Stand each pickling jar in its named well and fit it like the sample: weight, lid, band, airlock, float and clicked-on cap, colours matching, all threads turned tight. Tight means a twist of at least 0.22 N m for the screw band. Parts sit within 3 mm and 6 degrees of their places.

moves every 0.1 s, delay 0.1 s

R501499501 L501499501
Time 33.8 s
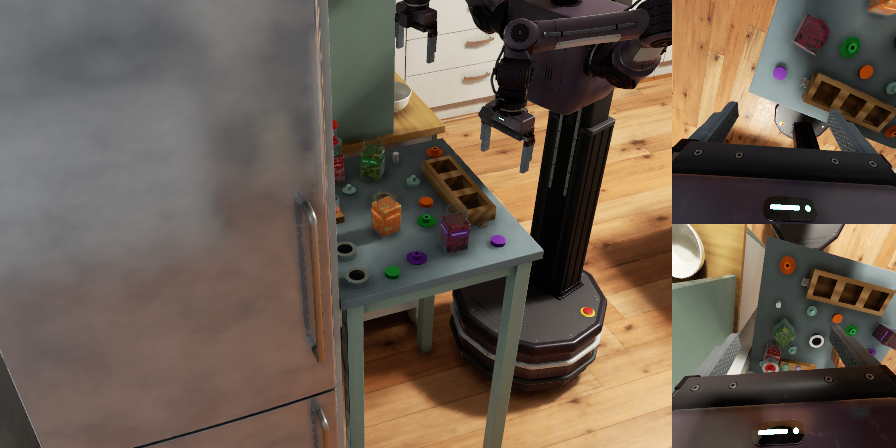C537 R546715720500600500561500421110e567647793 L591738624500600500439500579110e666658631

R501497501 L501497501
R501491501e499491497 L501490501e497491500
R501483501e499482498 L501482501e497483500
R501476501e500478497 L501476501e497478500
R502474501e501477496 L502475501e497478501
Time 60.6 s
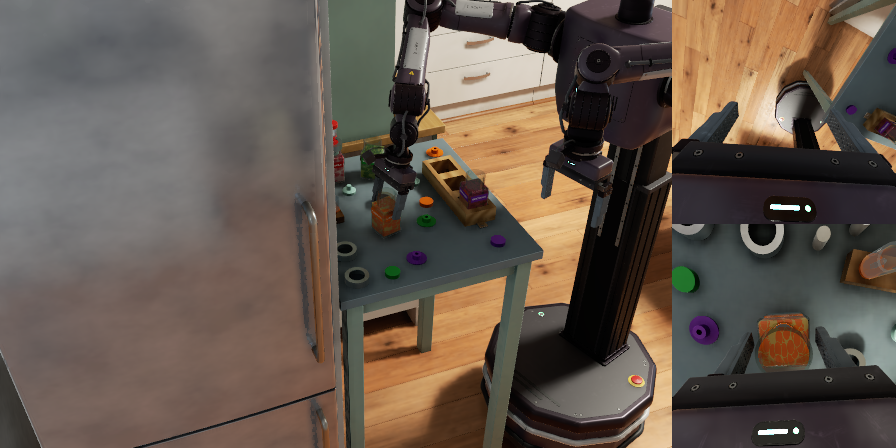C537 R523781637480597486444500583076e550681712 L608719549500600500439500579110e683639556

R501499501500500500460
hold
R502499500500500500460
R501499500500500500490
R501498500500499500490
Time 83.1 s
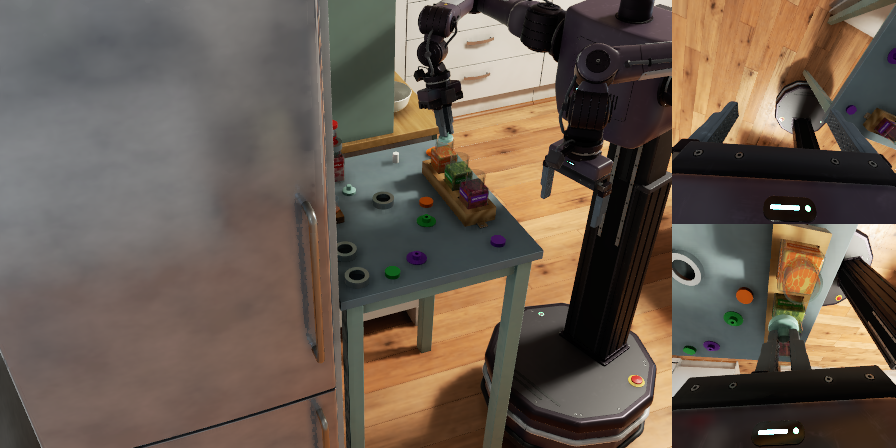C537 R566755685518594470585500553012e592692768 L608719549500600500439500579110e683639555

R503506521500507500500e523491508
R502507509e509491502
R500507502e500493500
R500506500e498496500
R501503500e499495500
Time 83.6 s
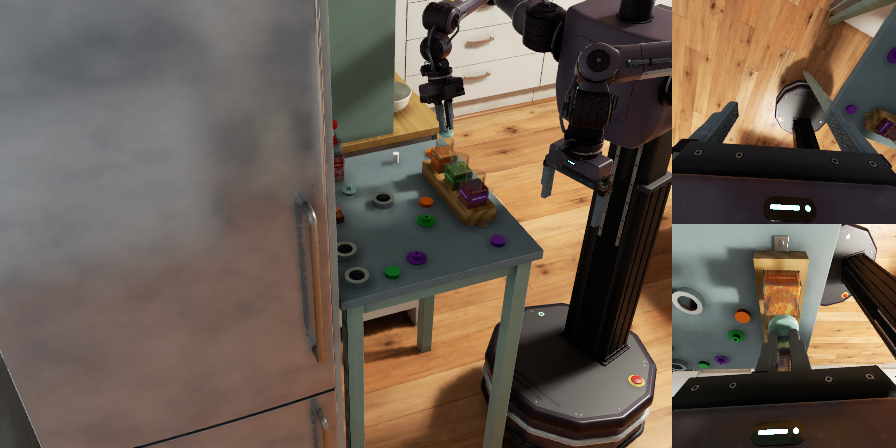C537 R567759695515594469590500543012e604688772 L608719549500600500439500579110e682639555

R503502501e499496499
hold
hold
hold
hold
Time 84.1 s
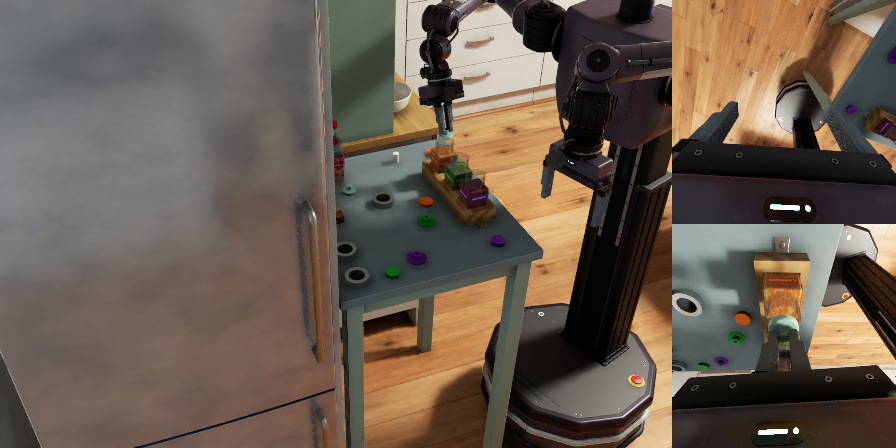C537 R567760695515594468590500543012e604687772 L608719549500600500439500579110e683639555

hold
R502503499
R503508498e496495499
R503510498e495492498
R502509499e496494499
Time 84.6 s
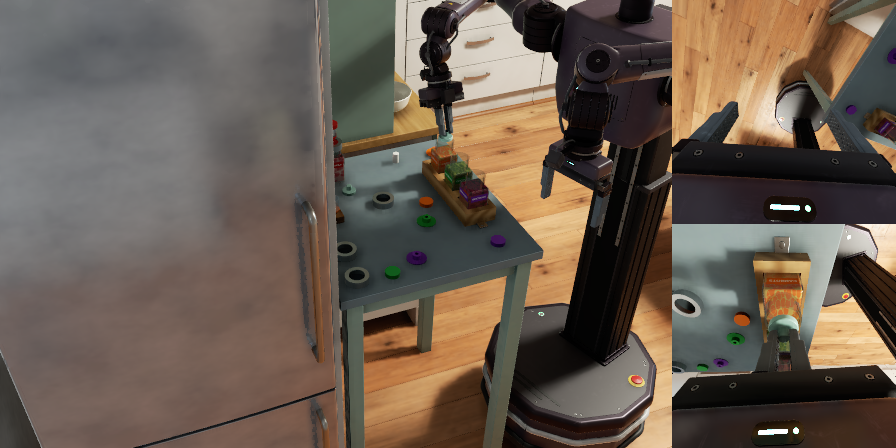C537 R567762695515594468590500543012e604686772 L608719549500600500439500579110e683639555

R501511500
R501514500
R501513500
R501511500
R501507500
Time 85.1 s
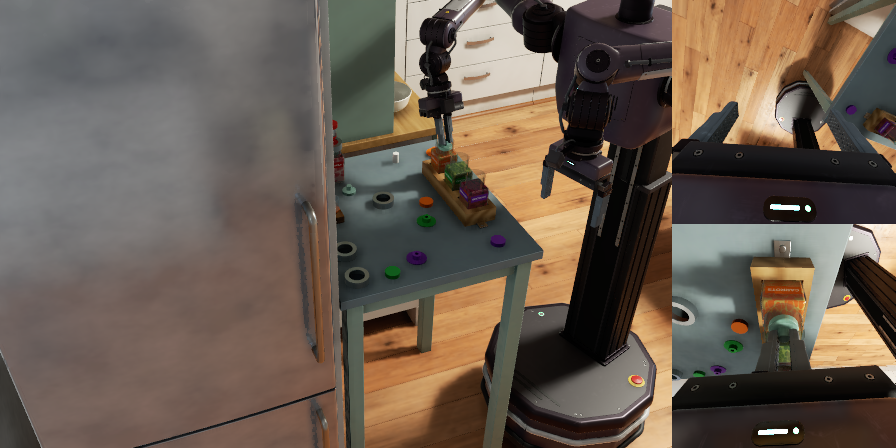C537 R567769694515594468590500543012e602684772 L608719549500600500439500579110e683639556

R502504500
R502502500
hold
hold
R502503500500500500510
R502503500500500500504
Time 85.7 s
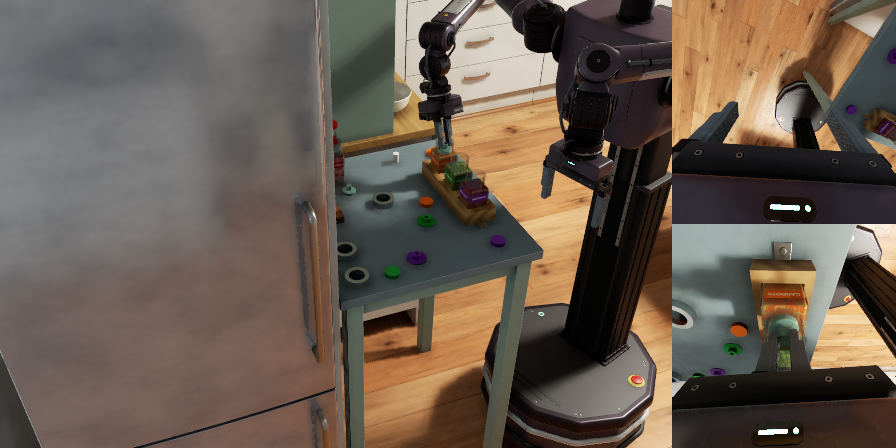C537 R567771694515594468590500543012e601684771 L608719549500600500439500579110e682640555

hold
hold
hold
hold
hold
hold
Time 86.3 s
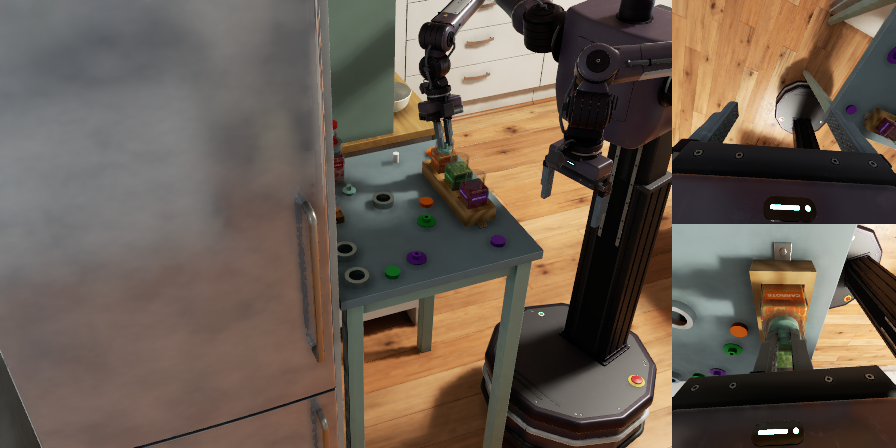C537 R567771694515594468590500543015e601684771 L608719549500600500439500579110e682640556

hold
R502490500
R502480500
R500480498
R497487496
R488490490
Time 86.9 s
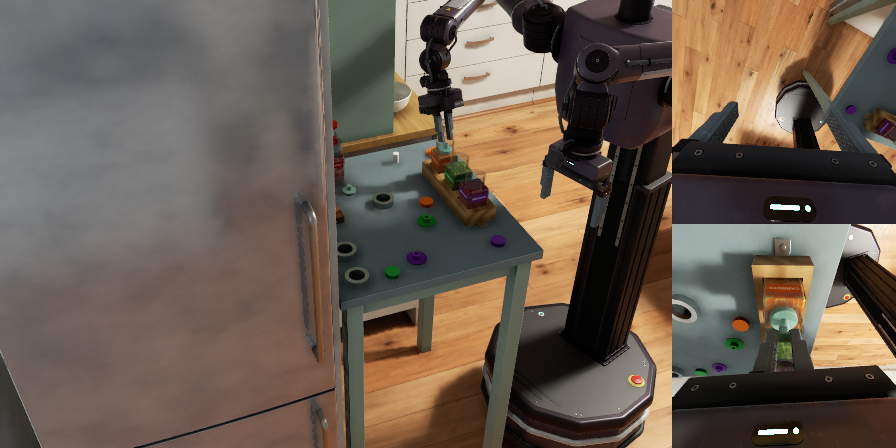C537 R566765694515594468590500543016e603684772 L608719549500600500439500579110e683640556

R475491483
R463495476
R455499471502503501500
R451501473508511503500
R452501479513519505500
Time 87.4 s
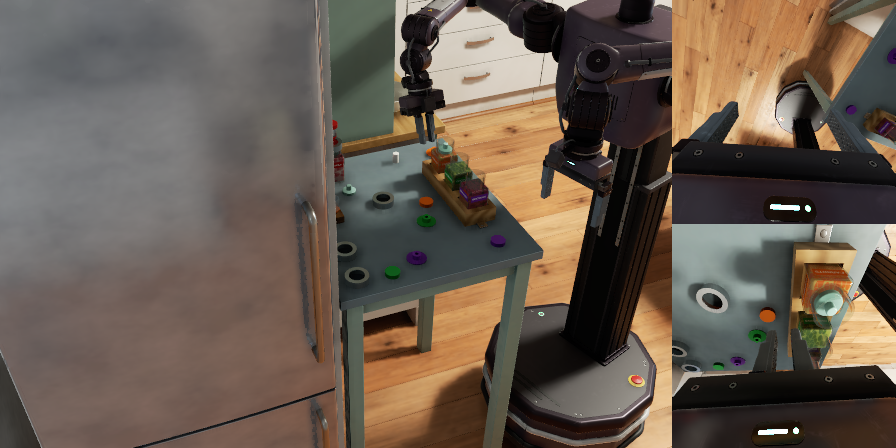C537 R550762684514594469591500541016e585687764 L607719549500600500439500579110e682640556

R467500489512518505500
R482500496509513503500e480503481
R488499500507510502500e484496484 Le497499500
R488500500507509501500e486491484
R487499499507509501500e485488483 Le496499501
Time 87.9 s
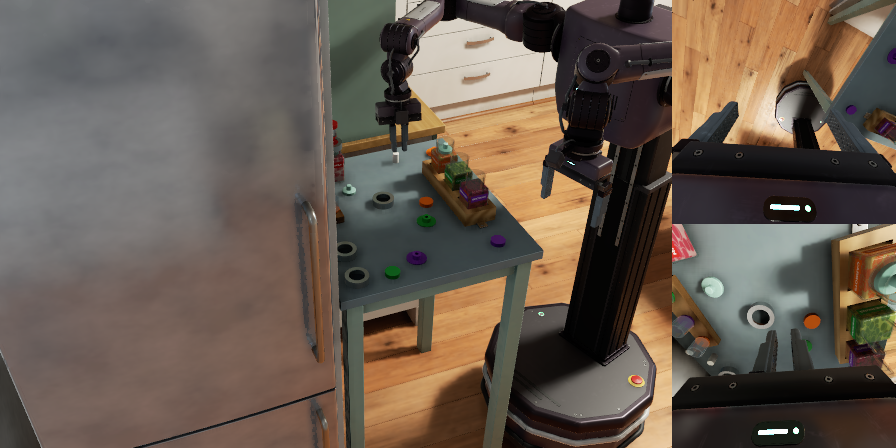C537 R533763678503599485599499515016e569690751 L608719549500600500439500579110e683639555

R488500499507509501500e487487483
R485500499508510501500e485486479
R475501501513518499500e477473460
R463502504519526498500e471465437
R457505506519526498500e474474429
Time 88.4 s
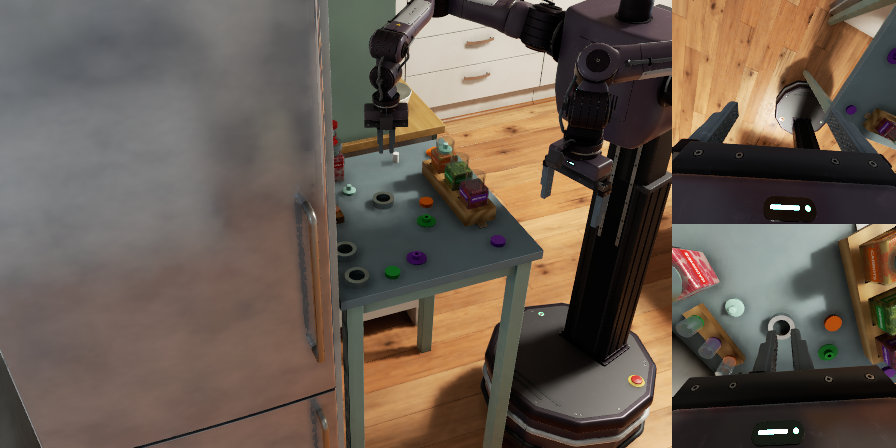C537 R524764678502600501600498492016e560681738 L608719549500600500439500579110e683639556

R460513505515521497500e480491430
R468524504509512498500e486508444
R477534503503504500500e491519463
R486537503
R493534503
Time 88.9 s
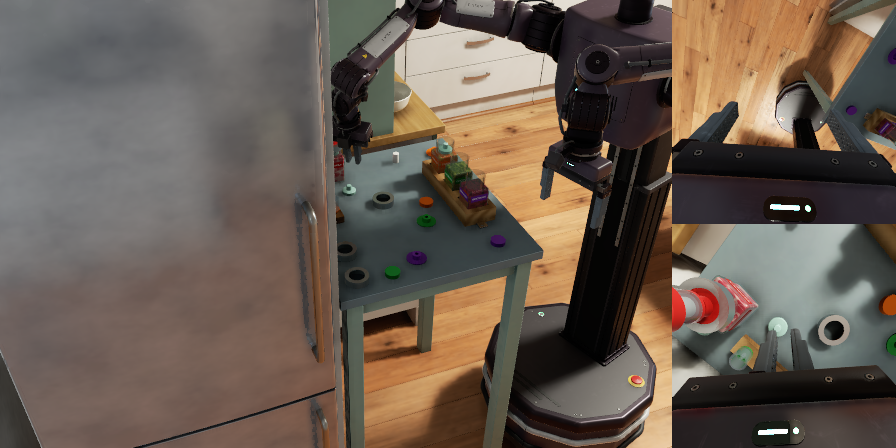C537 R503774680510597523592500461016e550678708 L607719549500600500439500580110e683639556

R498527501
R501519499
R502511499
R502505500
R502502501
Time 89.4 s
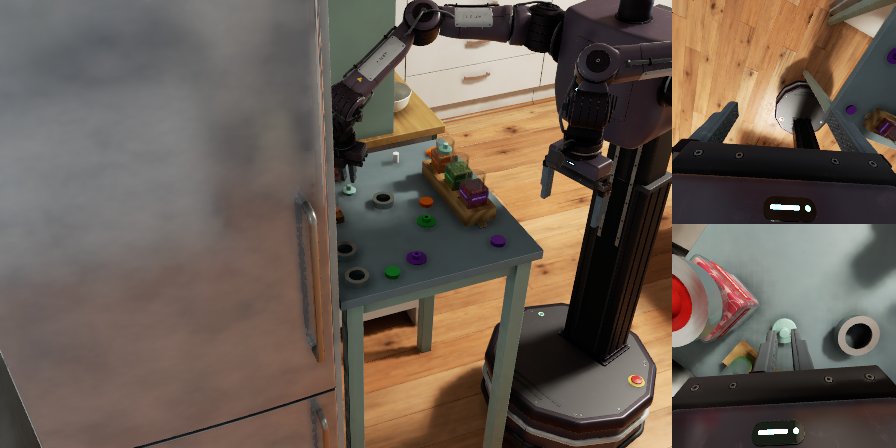C537 R500787680509597522592500462016e549685703 L607719549500600500439500579110e683639556

hold
hold
hold
R502503500500500500514
R502508500
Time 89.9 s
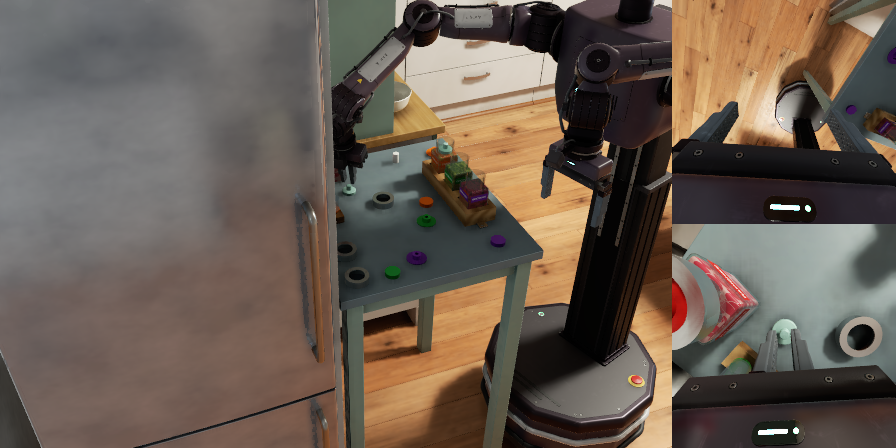C537 R501788681509597522592500462016e549686703 L608719549500600500439500579110e683639556

R502510500
R502510500
R502507501
R501504500
hold
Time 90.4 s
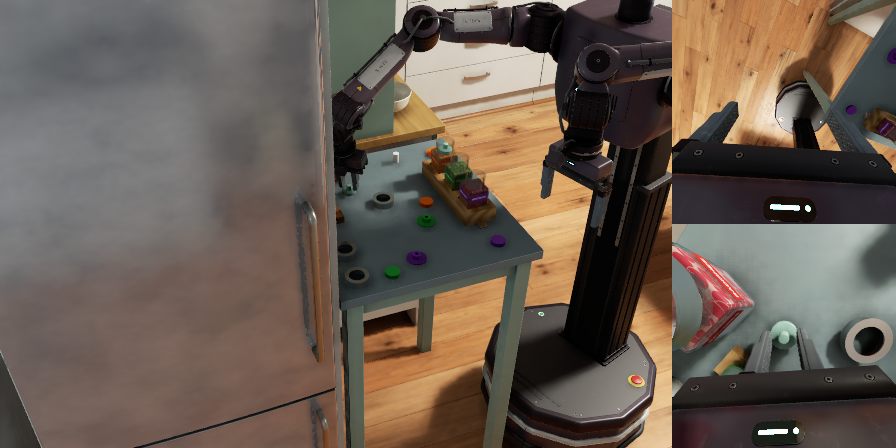C537 R501793681509597522592500462030e549689702 L608719549500600500439500579110e683639556

hold
hold
R502499501500500500470
hold
hold
R502498500
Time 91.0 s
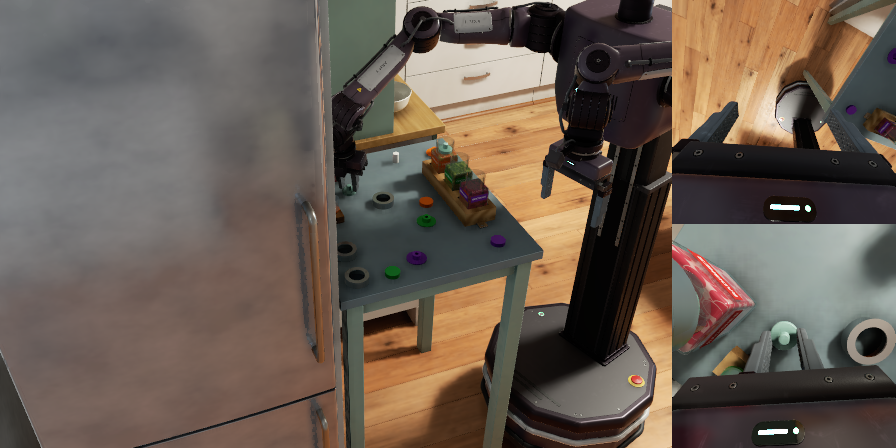C537 R501794681509597522592500462030e549689702 L608719549500600500439500579110e683639556

hold
hold
R502496500
R503492500
R508487498
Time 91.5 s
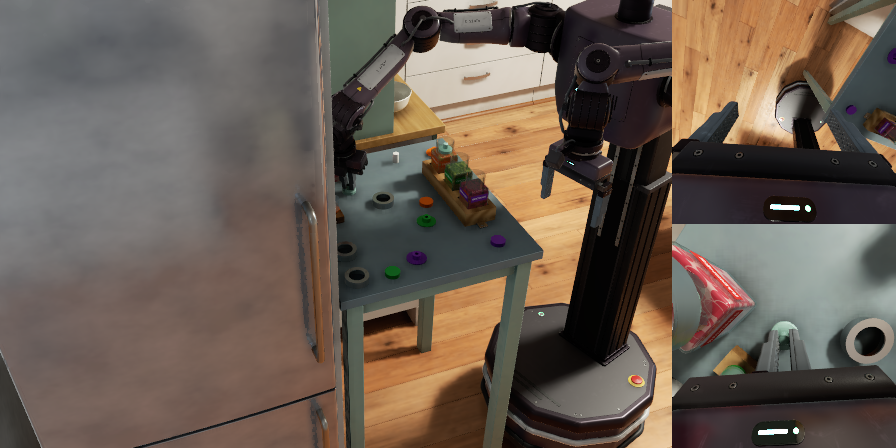C537 R501793680509597522592500462012e549689702 L608719549500600500439500579110e683639556

R515482495500499500500
R527477490500498500500
R542473485500497500500e503481517
R551471482500496500500e504481516
R555471483500495500500e505482515
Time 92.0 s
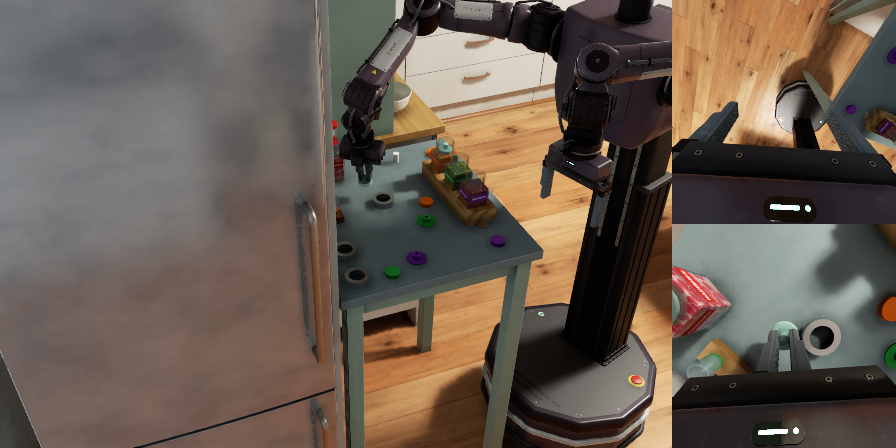C537 R515781675508597522594500465012e550681710 L607719549500600500439500579110e683639556

R555472486500495499500e505481509
R555473490500494499500e506477506
R556473496501494499500e507478507
R557473502501495499500e508479509
R558474507500496499500e510479511
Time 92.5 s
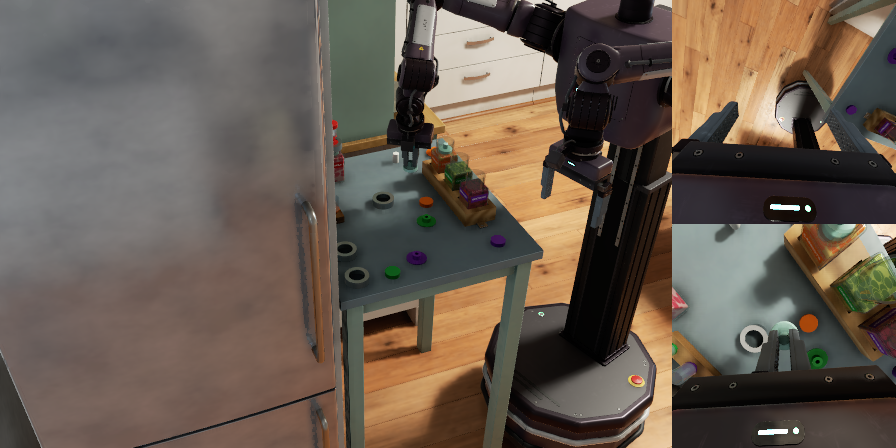C537 R541768669505597523597501475012e554670718 L608719549500600500439500579110e683639556

R557475511500496499500e512477511
R553482512500497499500e510483508
R545491510501498499500e504492503
R531499507e500498499
R516504503
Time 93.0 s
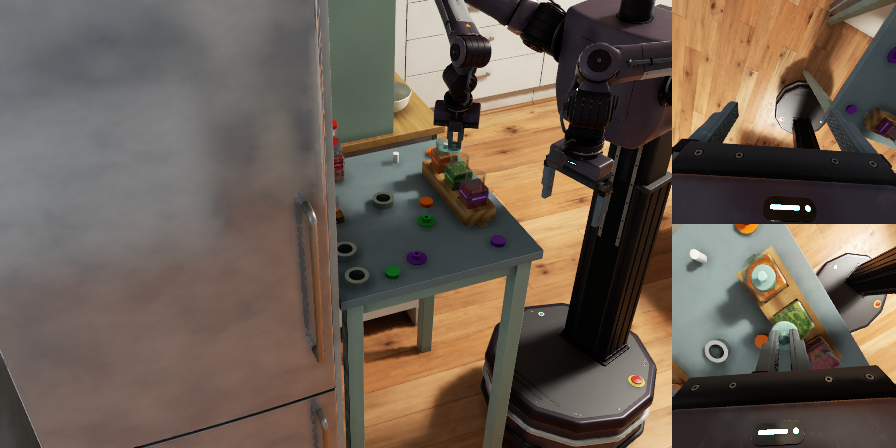C537 R571757674503597524598501482012e559661725 L608719549500600500439500579110e683639556

R507505501500500499500
R503505501
R502504501
R502502501
hold
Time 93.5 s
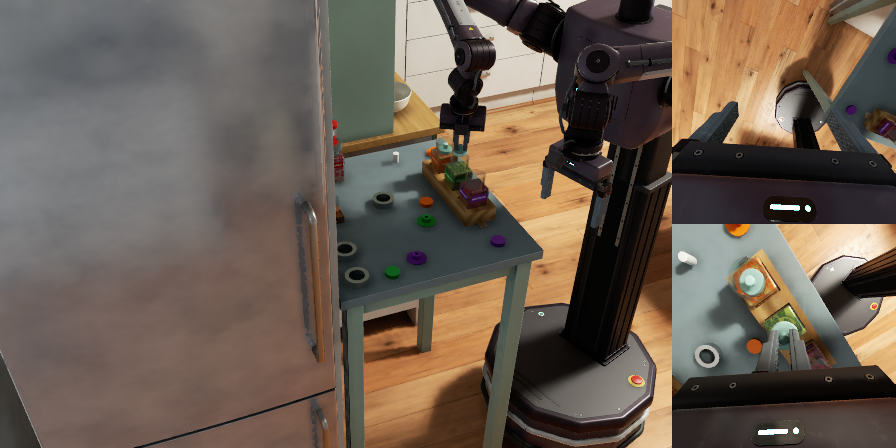C537 R574760675505597524598500482012e558662724 L608719549500600500439500579110e683639556

hold
hold
R501502501
R501506501
R501508501
R501509500
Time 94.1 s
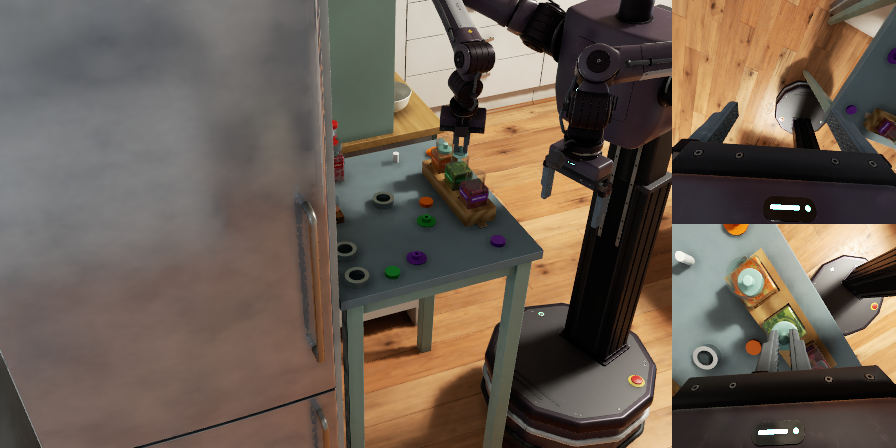C537 R574762675505597524598500482012e558663724 L608719549500600500439500579110e683639556

R501512500
R501514501
R501513501
R501511501
R501508500
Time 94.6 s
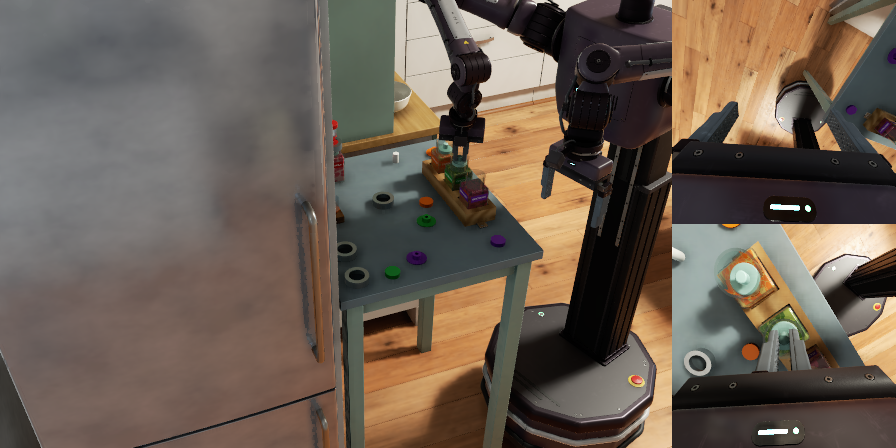C537 R574769675505597524598500482012e556666721 L608719549500600500439500579110e683639556

R501505500
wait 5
R501500501
hold
hold
R501500501500500500510
R501500501500500500504
hold
hold
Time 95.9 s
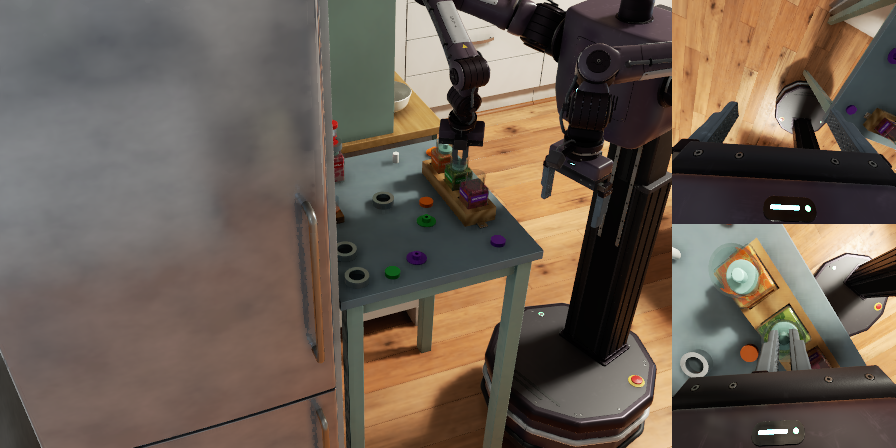C537 R574771675505597524598500482012e555667720 L608719549500600500439500579110e683639556

hold
hold
R501500500
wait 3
R501489500
R500480500e505489506
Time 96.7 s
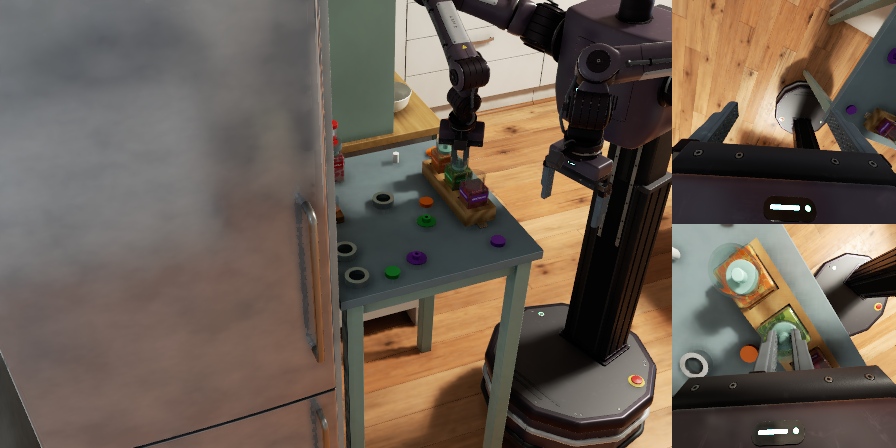C537 R574771675505597524598500482016e555667720 L608719549500600500439500579110e683639556

R499481500
R495487500500501501500
R481488496499503501500
R466487493498506500500
R454487491497509500500
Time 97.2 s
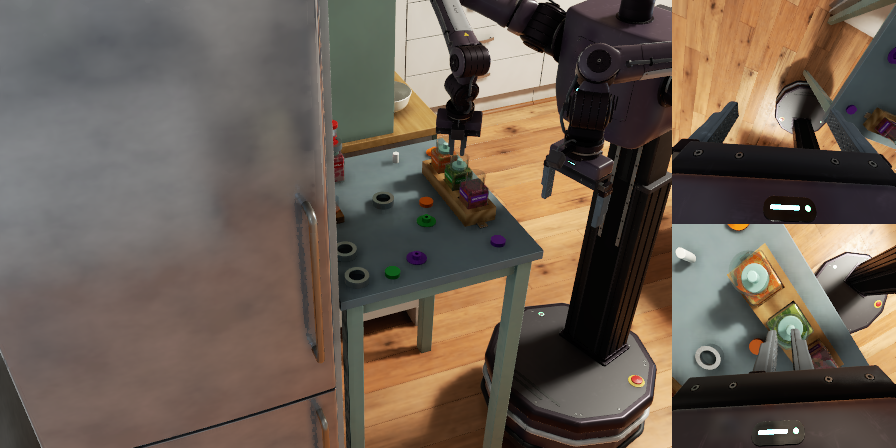C537 R569763674504597523598500480016e558663724 L608719549500600500439500579110e683639556

R447489490496511501500e501498502
R445491491495512502500e500497498
R444491493495514503500e499499496
R445491496495515503500e498500494
R444491500495515504500e497501493
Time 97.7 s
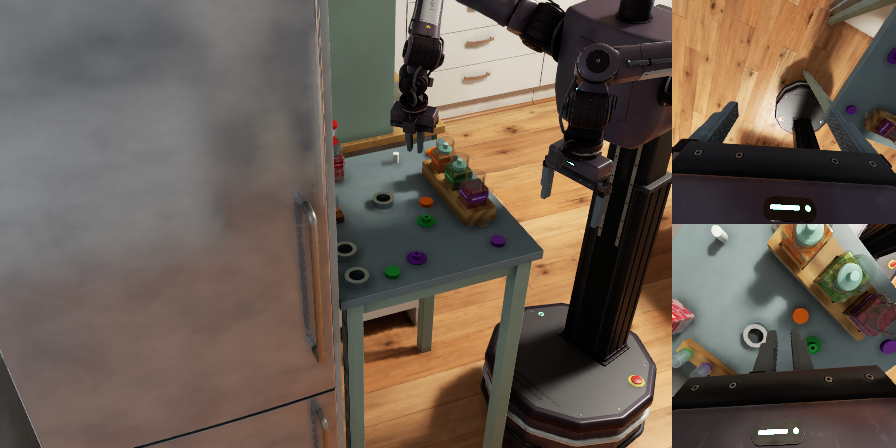C537 R541757669507599514591499459016e558663726 L608719549500600500439500579110e683639556

R444491504495515504500e496502492
R445492508495514504500e496501490
R445492512496513504500
R446491515497512504500
R447491517497510503500
